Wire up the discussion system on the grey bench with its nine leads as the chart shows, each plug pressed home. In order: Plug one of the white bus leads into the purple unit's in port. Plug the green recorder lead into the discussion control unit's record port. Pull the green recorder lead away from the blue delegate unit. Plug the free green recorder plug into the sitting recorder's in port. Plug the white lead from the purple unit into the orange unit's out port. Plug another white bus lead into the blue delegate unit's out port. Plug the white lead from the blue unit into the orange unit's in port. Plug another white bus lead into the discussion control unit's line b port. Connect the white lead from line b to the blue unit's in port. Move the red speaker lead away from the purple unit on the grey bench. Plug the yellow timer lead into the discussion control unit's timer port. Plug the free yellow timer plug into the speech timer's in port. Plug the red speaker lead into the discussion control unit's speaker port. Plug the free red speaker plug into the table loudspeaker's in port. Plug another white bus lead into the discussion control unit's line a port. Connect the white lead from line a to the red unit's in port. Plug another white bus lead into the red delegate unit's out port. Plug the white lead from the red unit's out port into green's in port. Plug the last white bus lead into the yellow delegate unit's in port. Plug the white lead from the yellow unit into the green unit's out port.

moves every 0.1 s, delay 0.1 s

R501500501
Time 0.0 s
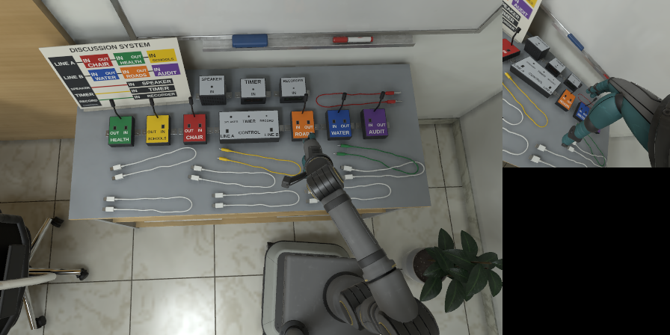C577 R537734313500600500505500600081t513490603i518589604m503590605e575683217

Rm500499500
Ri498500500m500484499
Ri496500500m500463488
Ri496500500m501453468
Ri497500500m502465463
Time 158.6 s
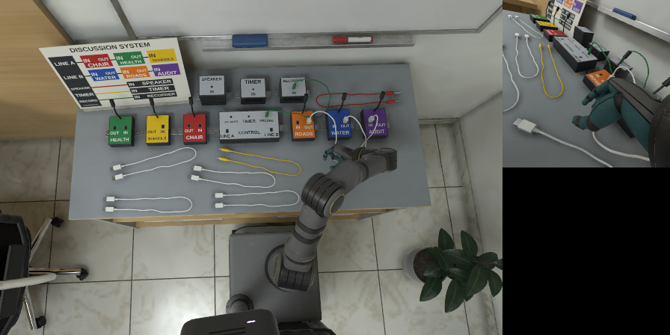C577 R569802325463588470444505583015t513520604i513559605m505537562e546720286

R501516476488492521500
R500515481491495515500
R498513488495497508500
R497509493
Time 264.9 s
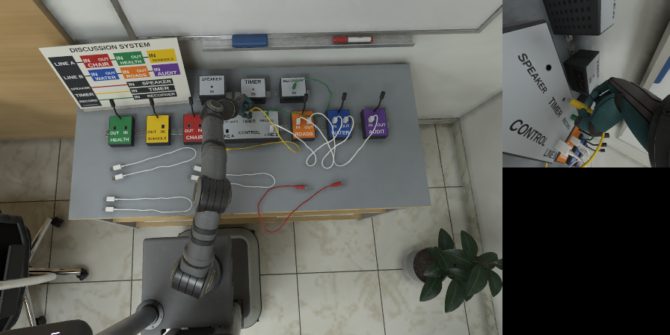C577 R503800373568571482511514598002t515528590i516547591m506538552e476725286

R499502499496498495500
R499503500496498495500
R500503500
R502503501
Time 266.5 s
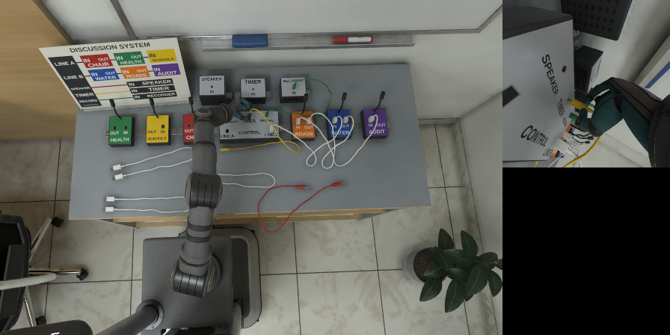C577 R502802372583554486513506599001t515529590i517548591m506538553e470727289

Rt502515492i502485490
hold
R500502500
hold
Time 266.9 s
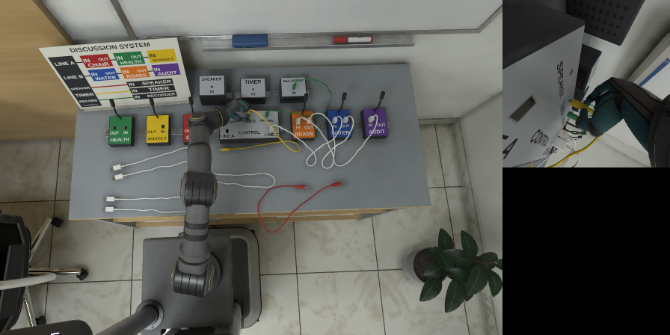C577 R501802371587548489513500599001t514529590i515548591m506538553e467728290

hold
Rt504516491i504484489
R500504499t504517490
R500506498i504483488
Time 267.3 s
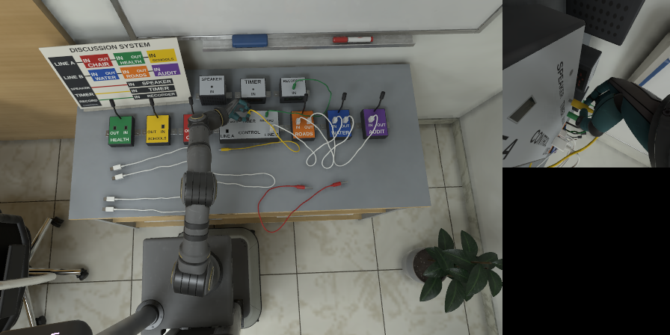C577 R501802371587548489513500599001t514529590i515547591m506538553e467728290

R500508497
R500510498
R499511499
R499513499
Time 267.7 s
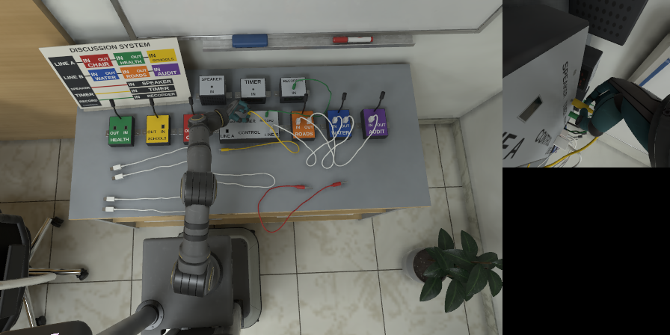C577 R501803371587547489513499599001t515530589i515548591m506538553e467728290

R500514499
R500512499
hold
hold
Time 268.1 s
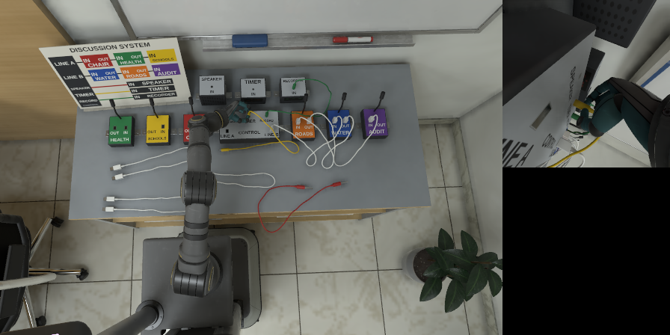C577 R501804371587547489513499599000t513530589i515548591m506538553e467729291

hold
R501501501500500500500
hold
hold
hold
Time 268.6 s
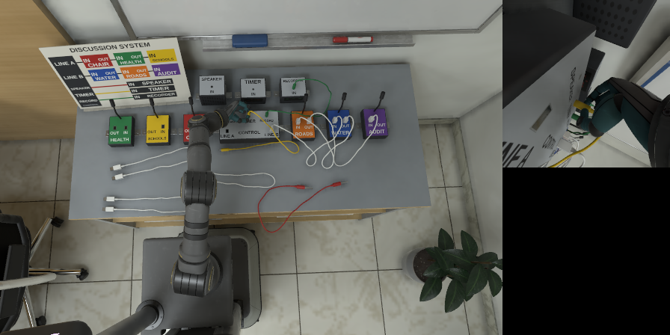C577 R501804371587548489513499599001t513530589i515548591m506538553e467729291

R501500501
hold
hold
Rt503517490
hold
R500500500
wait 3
Rt501511494i502489493
Rt500502499i500498499
Rt500499500i499500500
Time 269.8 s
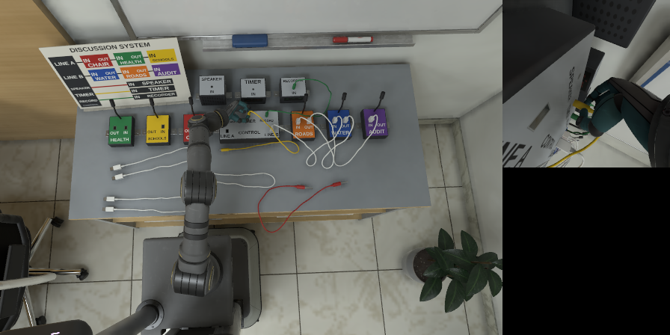C577 R501804371587547489513499599001t514530589i516548592m506538553e467729291

Rt500498500i498501499
Rt500498500i499502499
Rt501498500
Rt500493501i499507500m500499503
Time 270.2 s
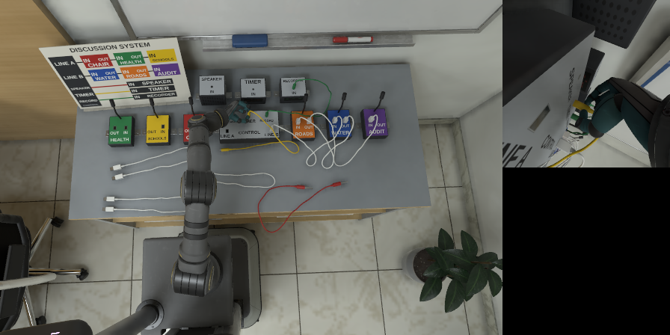C577 R501804371587547489513499599005t514527589i515550591m506538553e467729291

Rm500500505
Rt500497500m500500505
Rm500500505
Rt501501500m500499504
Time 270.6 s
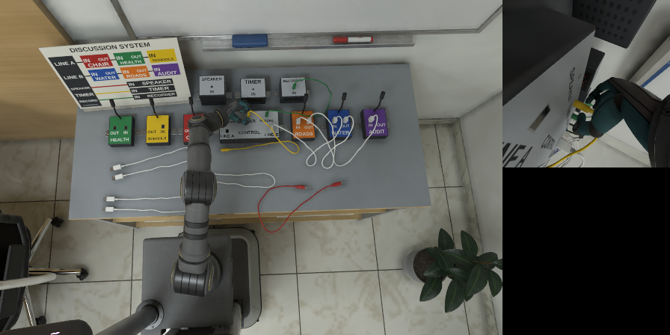C577 R501804371587547489513499599013t514521590i514557592m506538558e467729291

Rm500499504
R498500499
R493497500
R488494501
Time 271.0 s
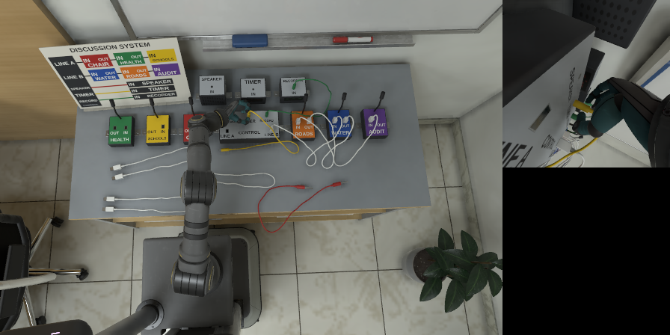C577 R500804371587547489513499599012t515522590i514557592m506536562e467729291

R483490502
R481486502501501501500
R481480500504503505500
R484476496508506510500
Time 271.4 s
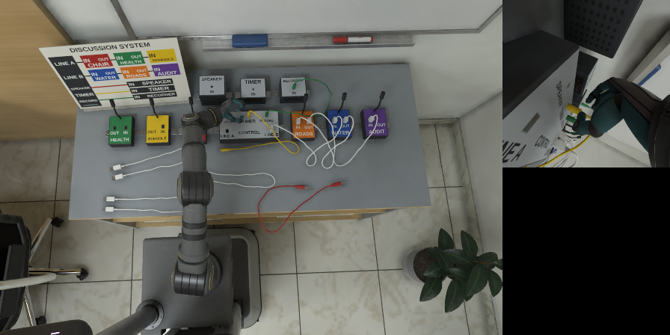C577 R495801372587548489514498599012t515522590i514557592m506536562e465728290

R486475490512510516500
R486478485515513520500
R487483480517516522500
R488488476518517522500
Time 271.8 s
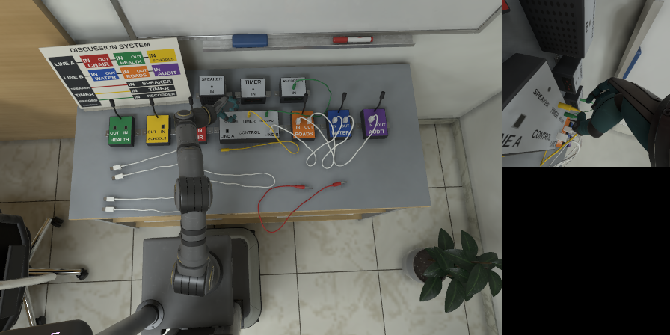C577 R489793368575565488526488596012t515522590i514557592m506536562e465721285

R490493473518518522500
R491496472517519521500
R492499472517520521500
R493502472516520520500
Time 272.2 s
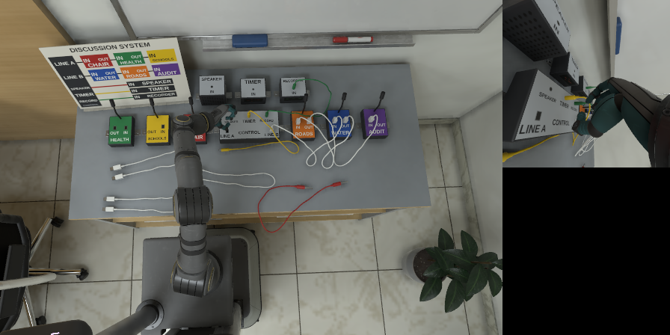C577 R484791359552585490551478584012t515522590i514557592m506536562e466713278

R494505473516521520500
R494507473516521519500
R494509474516522519500
R495511475515523518500
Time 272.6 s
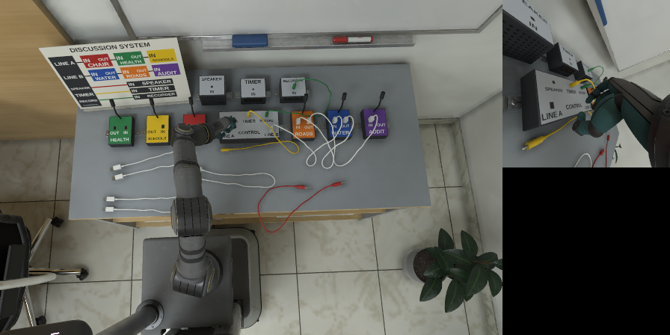C577 R481793350529596499574479563012t515522590i514557592m506536562e466708271

R496514476515523518500
R496517478515524517500
R497520481515524517500
R497521485514523516500
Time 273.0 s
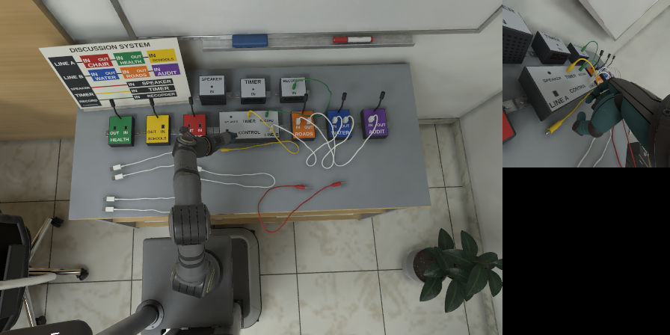C577 R479799342509599512592487536012t515522590i514557592m506536562e466705266

R499519490511519513500
R499516494508515510500
R500512498505509506500
R500509500
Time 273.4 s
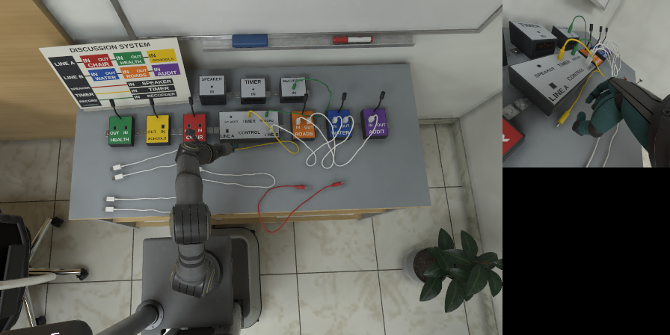C577 R478805339498597524599499514012t515522590i514557592m506536562e466705266

R500505500
R500502500
hold
hold
R501504504500501500500
